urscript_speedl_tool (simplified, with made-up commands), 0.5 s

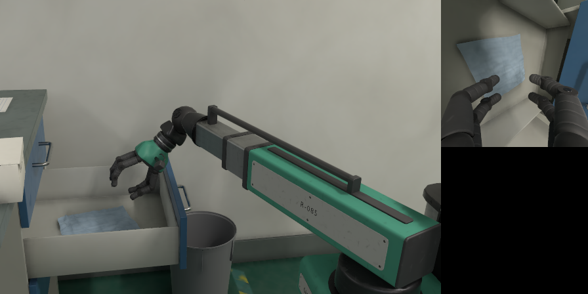R -239 629 1243, -66 73 -18, -69 -68 -25, 50, tips 18 -33 147, 18 33 146, -18 33 147, -18 -33 146. Camera 1180, 1 38 93, 100 -4 0

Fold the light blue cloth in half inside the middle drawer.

speedl(in_tool([0.000, -0.006, 0.109, 0.65, 0.08, -0.13]), a=5)
rq_move(154)
set_thumb([0.000, 0.000, 0.000])
set_index([0.000, 0.000, 0.000])
set_middle([0.000, 0.000, 0.000])
set_ring([0.000, 0.000, 0.000])
